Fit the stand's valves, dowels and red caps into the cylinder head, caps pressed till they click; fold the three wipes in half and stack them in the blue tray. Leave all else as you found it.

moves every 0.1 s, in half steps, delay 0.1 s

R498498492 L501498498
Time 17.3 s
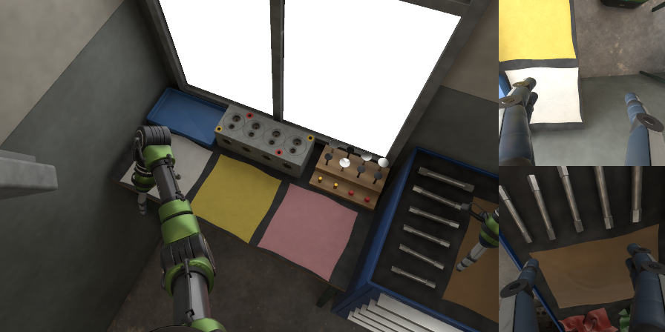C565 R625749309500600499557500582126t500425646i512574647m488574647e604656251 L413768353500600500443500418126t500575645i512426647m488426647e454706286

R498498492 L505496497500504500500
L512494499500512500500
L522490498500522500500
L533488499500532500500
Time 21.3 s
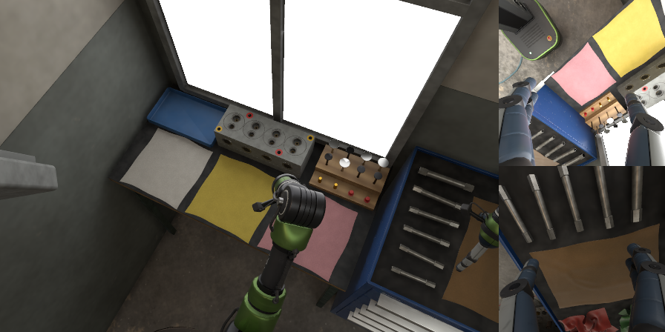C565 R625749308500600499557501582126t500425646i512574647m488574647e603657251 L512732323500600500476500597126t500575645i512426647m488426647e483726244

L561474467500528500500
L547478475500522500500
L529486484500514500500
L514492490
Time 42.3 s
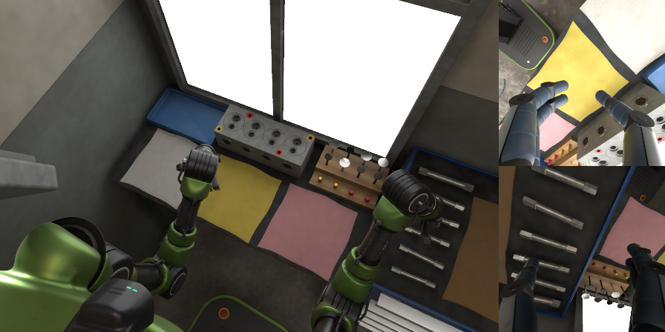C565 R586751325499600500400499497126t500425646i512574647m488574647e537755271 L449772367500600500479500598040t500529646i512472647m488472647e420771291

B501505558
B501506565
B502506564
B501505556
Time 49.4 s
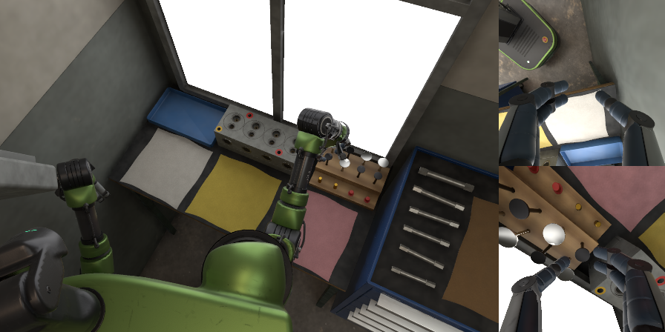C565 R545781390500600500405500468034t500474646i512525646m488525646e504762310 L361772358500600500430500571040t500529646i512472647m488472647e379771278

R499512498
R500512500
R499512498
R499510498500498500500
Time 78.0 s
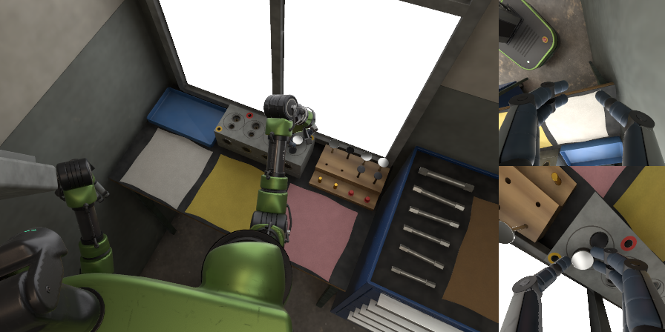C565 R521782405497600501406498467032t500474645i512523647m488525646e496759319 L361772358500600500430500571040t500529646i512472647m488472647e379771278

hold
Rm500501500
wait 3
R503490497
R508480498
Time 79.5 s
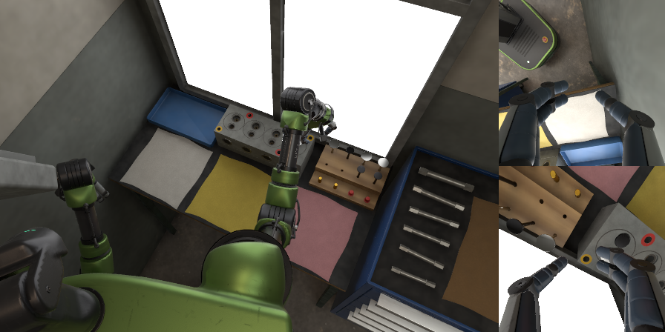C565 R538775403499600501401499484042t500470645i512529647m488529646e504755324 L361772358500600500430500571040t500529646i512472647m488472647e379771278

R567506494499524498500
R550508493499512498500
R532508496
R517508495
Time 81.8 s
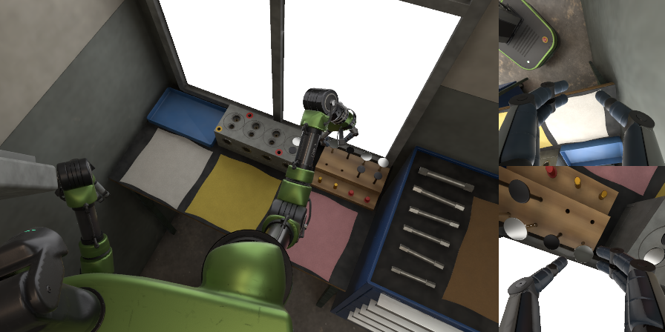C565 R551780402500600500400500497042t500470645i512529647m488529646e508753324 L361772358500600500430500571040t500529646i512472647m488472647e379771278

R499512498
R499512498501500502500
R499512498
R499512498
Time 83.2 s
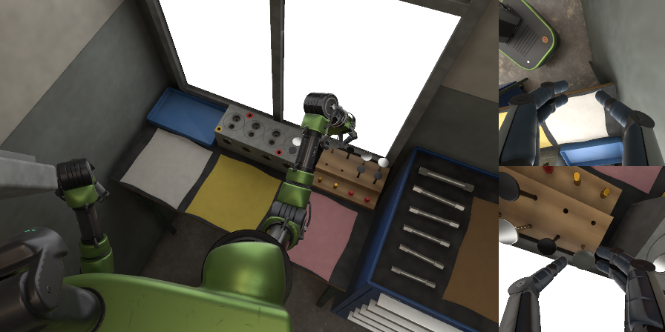C565 R552785402500600500400500497038t500472645i512527647m488527646e508754323 L361772358500600500430500571040t500529646i512472647m488472647e379771278

Rt500505500i500494500m500495500
Ri500494500m500495500
Rt500504500i500494500m500495500
Rt500502499i500498499m500499499
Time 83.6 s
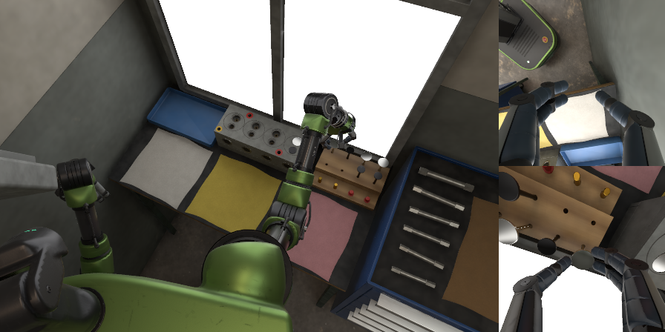C565 R552785402500600500400500497028t500476646i512521647m488522647e508754323 L361772358500600500430500571040t500529646i512472647m488472647e379771278

Rt500508497i500494497m500495498
Rt500514495i500490496m500491497
Rt500515495i500489496m500489497
hold
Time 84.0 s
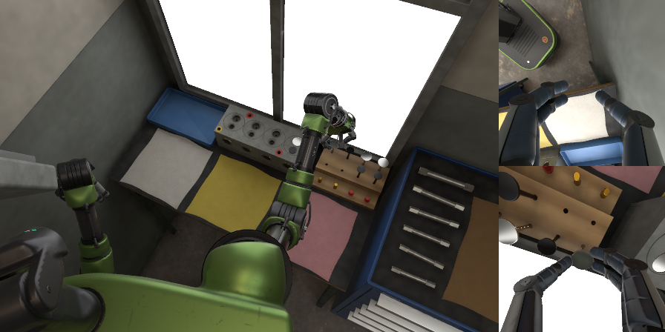C565 R552785402500600500400500497025t500479644i512520646m488521646e508754323 L361772358500600500430500571040t500529646i512472647m488472647e379771278

Ri500488497
hold
R498500499t500512496i500488496
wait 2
R498494499
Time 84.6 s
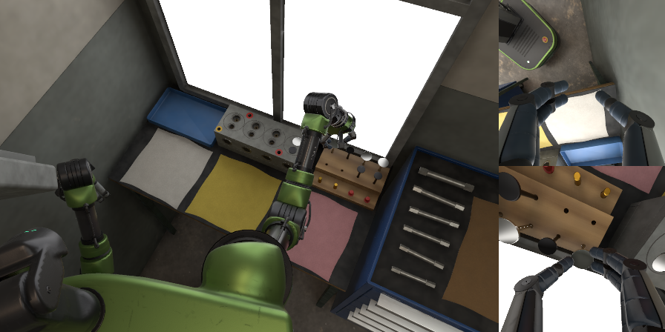C565 R552784402500600500400500497024t500479644i512520647m488520646e508754323 L361772358500600500430500571040t500529646i512472647m488472647e379771278

R498484499
R499472498
R499466498t500510497i500492498m500493498
R499458498
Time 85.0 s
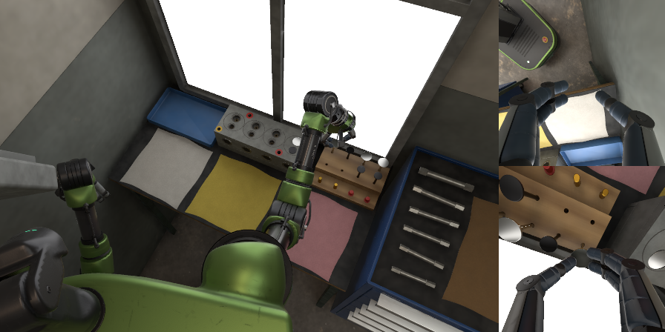C565 R551781402500600500400500497016t500483643i512515645m488516645e508754324 L361772358500600500430500571040t500529646i512472647m488472647e379771278

R499452498
R499444498
R499436498
R497426497
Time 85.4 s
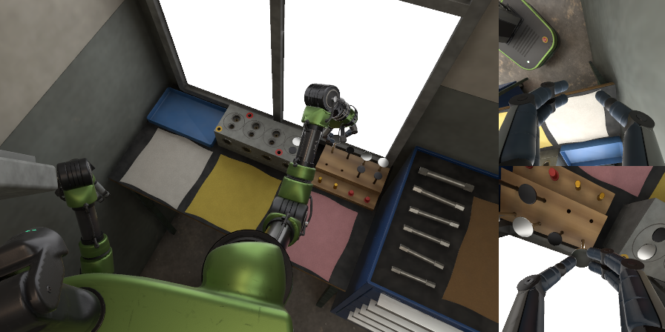C565 R552772402500600500400500497016t500483644i512516646m488516645e509751327 L361772358500600500430500571040t500529646i512472647m488472647e379771278

R495420497
R479426499500498500500
R459440503500496500500
R429460507500490500500
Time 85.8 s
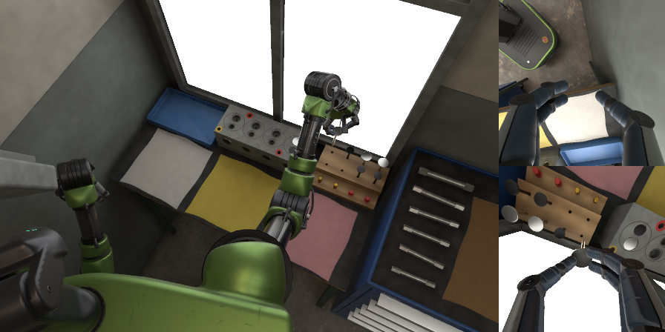C565 R549760403500600500400500496016t500483644i512516646m488516645e509748331 L361772358500600500430500571040t500529646i512472647m488472647e379771278

R405478509500488500500
R387492512500486500500
R381498511500486500500
R380498516500484500500
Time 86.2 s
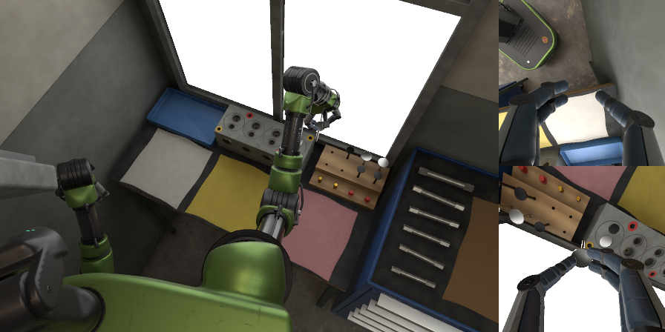C565 R531758405500600500401500488016t500483644i512516646m488516645e501749331 L361772358500600500430500571040t500529646i512472647m488472647e379771278

R381498520500486500500
R384498529500486500500
R386498537499488502500
R390498544501490502500
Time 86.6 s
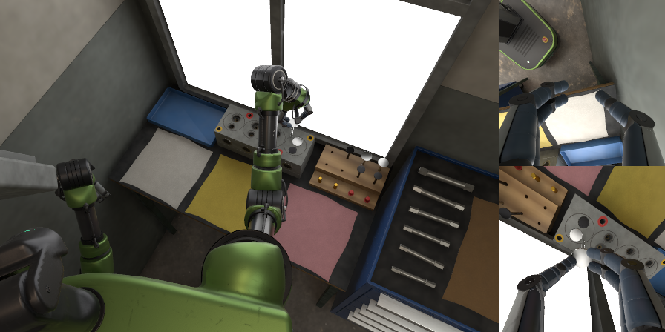C565 R511758410500600500402500480016t500483644i512516646m488516645e492748333 L361772358500600500430500571040t500529646i512472647m488472647e379771278

R390498546501490502500
R391500548500492500500
R391500548500490500500
R391498548500490500500
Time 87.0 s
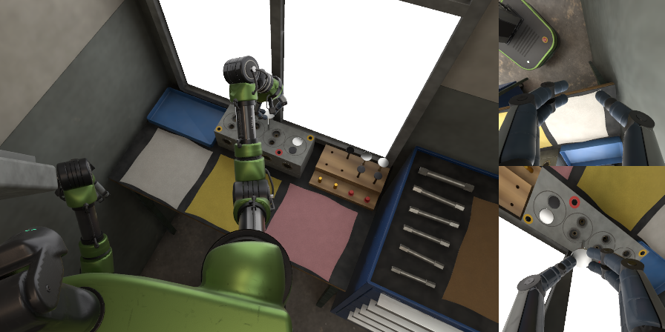C565 R492758419500600499403500474016t500483644i512516646m488516645e483743339 L360772358500600500430500571040t500529646i512472647m488472647e379771278

R391498548502490501500
R400498545502492501500
R411498540502492501500
R432498531
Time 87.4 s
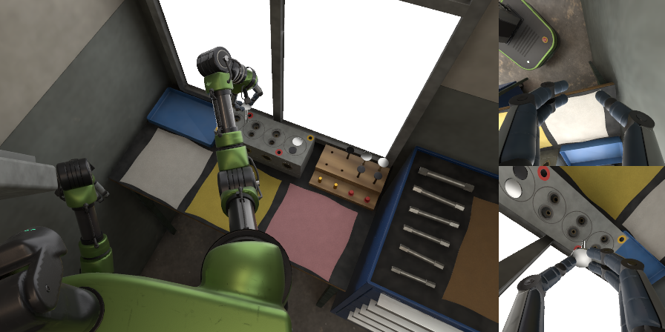C565 R475758428500600500405500469016t500483644i512516646m488516645e474735344 L360772358500600500430500571040t500529646i512472647m488472647e379771278

R450498522501496502500
R472498510
hold
hold
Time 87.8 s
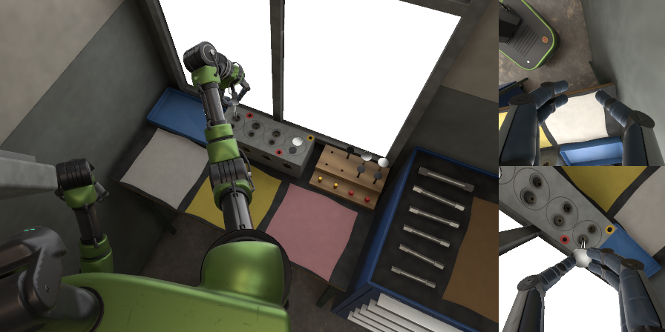C565 R468758431499600500405499468016t500483644i512516646m488516645e471732346 L360772358500600500430500571040t500529646i512472647m488472647e379771278

hold
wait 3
R504498499
hold
hold
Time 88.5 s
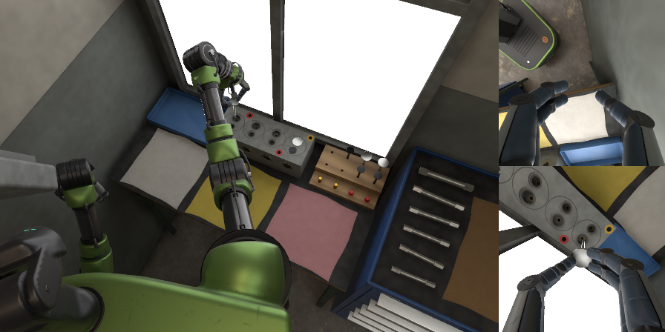C565 R468758431499600500405499468016t500483644i512516646m488516645e471732346 L360772358500600500430500571040t500529646i512472647m488472647e379771278

hold
R501498496501500498500
R499500496503500495500
R497502495502500493500
R495502495502500493500
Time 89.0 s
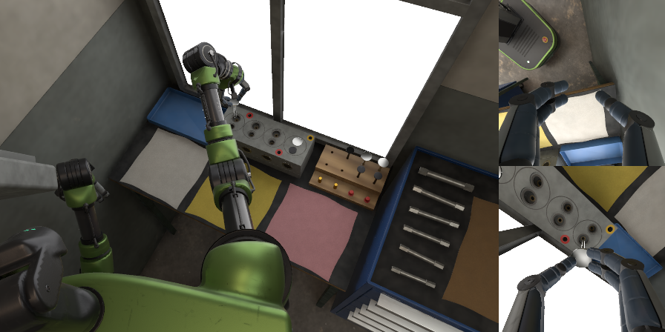C565 R468758431501600501405502468016t500483644i512516646m488516645e471732345 L360772358500600500430500571040t500529646i512472647m488472647e379771278

R495502495502498493500
R495502495504498493500
R497506495502500493500
R498512494
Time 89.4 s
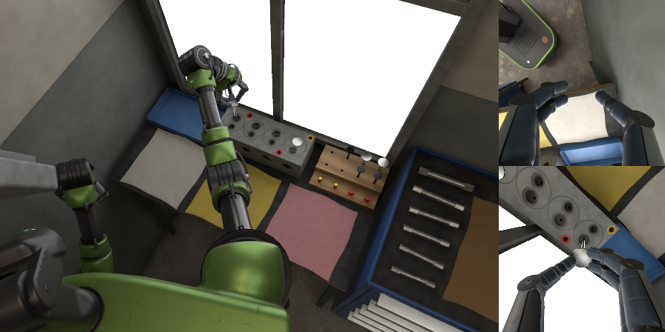C565 R467759430506600503406506467016t500483644i512516646m488516645e469733344 L360772358500600500430500571040t500529646i512472647m488472647e379771278

R501514496
R501514498
R501510498
R501508498
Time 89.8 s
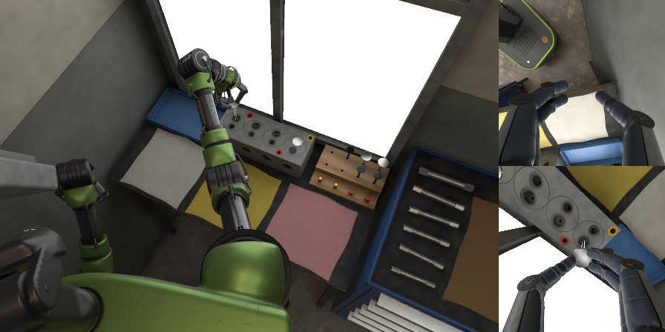C565 R467762430506600502406507467016t500483644i512516646m488516645e469734344 L360772358500600500430500571040t500529646i512472647m488472647e379771278

hold
hold
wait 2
R499498498502500499500
R499500498
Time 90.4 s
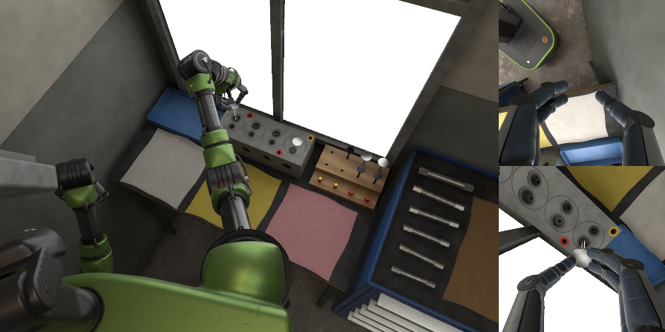C565 R467763430506600502406507468016t500483644i512516646m488516645e469734343 L360772358500600500430500571040t500529646i512472647m488472647e379771278

R499502498
R501504498
R501504498
R501506498
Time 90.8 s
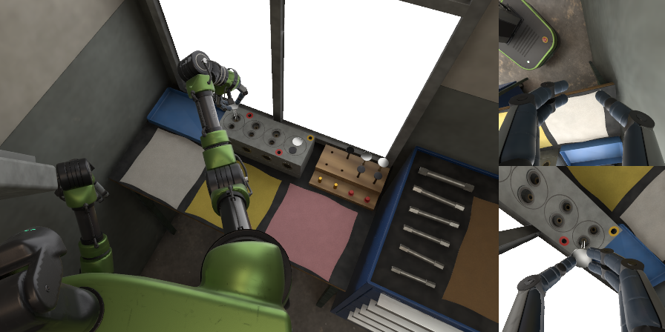C565 R467764430507600503406507468016t500483644i512516646m488516645e469735343 L360772358500600500430500571040t500529646i512472647m488472647e379771278

R501506498
R501508498
R501510498
R499512498
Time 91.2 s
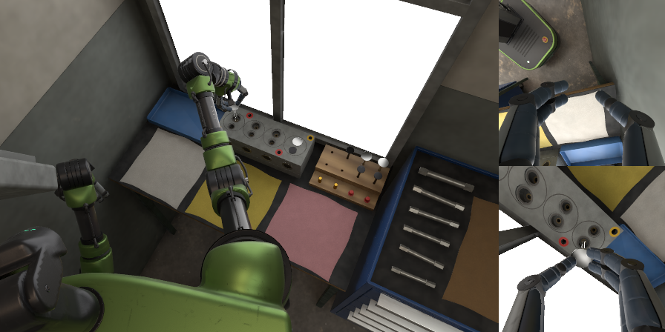C565 R467765430507600503406507468016t500483644i512515646m488516645e469735343 L360772358500600500430500571040t500529646i512472647m488472647e379771278

R499512498
R501512498
R501512498
R501512498
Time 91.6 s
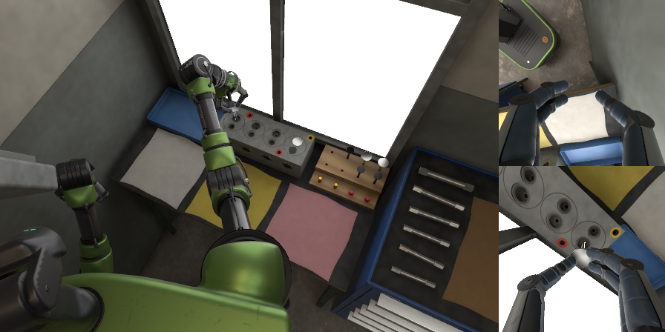C565 R467768430507600503406507468015t500483644i512515646m488516645e469736342 L360772358500600500430500571040t500529646i512472647m488472647e379771278

R501512498
R501512498
R501512498
R501512498
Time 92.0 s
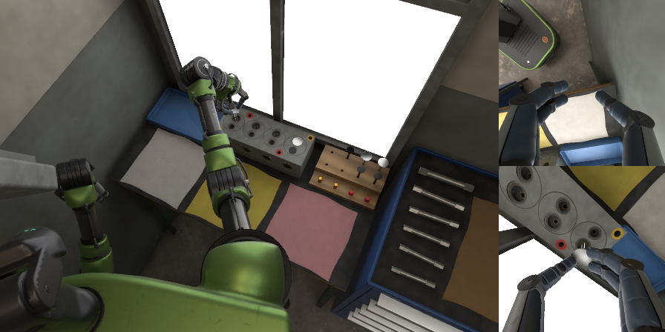C565 R467770430507600503406507468015t500484644i512515646m488516645e470736342 L360772358500600500430500571040t500529646i512472647m488472647e379771278

R501512498
R499512498
R499512498
R499512498
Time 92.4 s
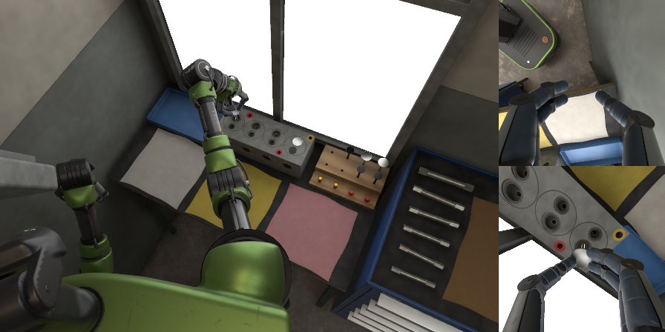C565 R467772430507600503406507468015t500484644i512515645m488516645e470737341 L360772358500600500430500571040t500529646i512472647m488472647e379771278

R501512498
R501512498
R501514498
R501514498
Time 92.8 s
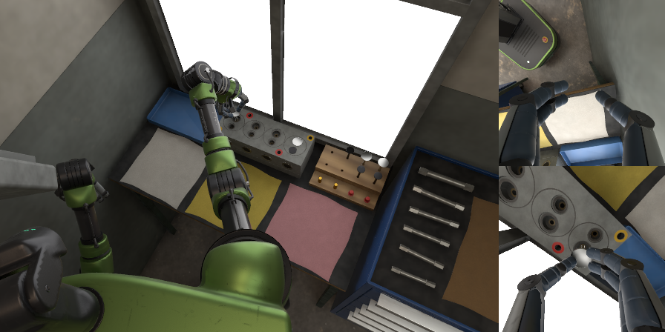C565 R467775430507600503406507468008t500488642i512512644m488513644e470737341 L360772358500600500430500571040t500529646i512472647m488472647e379771278

R501514498t500508498i500493498m500493499
R501514498i500495499m500495499
R501512498t500495505i500502503m500502503
R501508498t500495506i500503504m500502504
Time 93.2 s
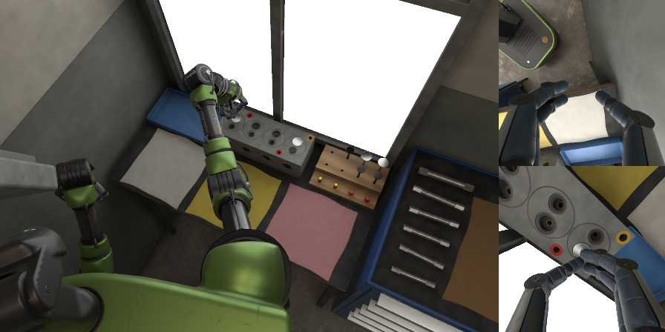C565 R467778430507600503406507468000t500494641i512506644m488508644e470738341 L360772358500600500430500571040t500529646i512472647m488472647e379771278

Rt500496504i500501503
Rt500502501i500498501m500497501
Rt500501500i500501500m500501500
R505492497t500489500i500511500m500510500
R512484492t500482500i500518500m500517500
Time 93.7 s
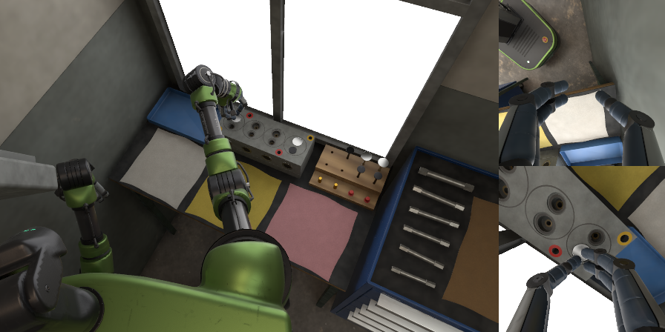C565 R467778430507600503406507468001t500491645i512509646m488509647e470738341 L360772358500600500430500571040t500529646i512472647m488472647e379771278

R533480485500502500500
R555480473
R579486462501506502500
R595492454499506502500
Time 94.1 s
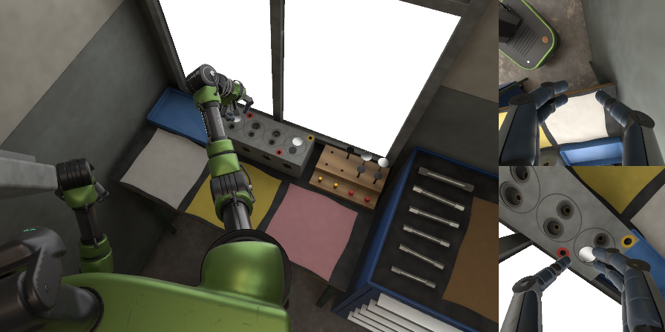C565 R473775427507600503405507468034t500474645i512525647m488525647e474742338 L360772358500600500430500571040t500529646i512472647m488472647e379771278

R604496449499508502500
R608498448499508502500
R608498446499508502500
R606498449498508501500
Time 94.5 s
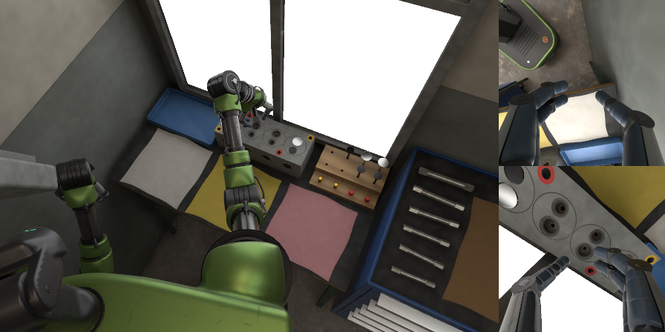C565 R490775419505600503404505473035t500473645i512526647m488526647e483750331 L360772358500600500430500571040t500529646i512472647m488472647e379771278

R606498447498510501500
R606500449498510501500
R609500450499510502500
R610498456501508502500
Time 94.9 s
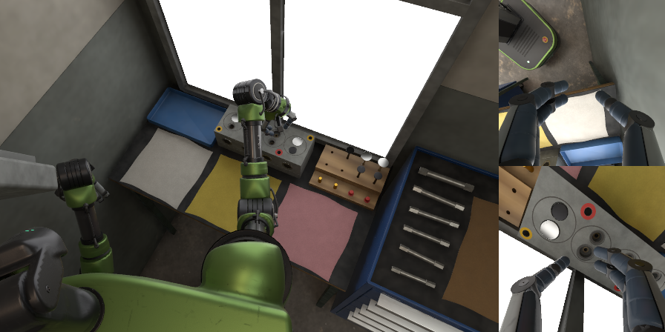C565 R509775410504600501403504478035t500473645i512526647m488526647e491755325 L360772358500600500430500571040t500529646i512472647m488472647e379771278

R612498462501508502500
R612498470501508502500
R613500474499510502500
R616498477499510502500
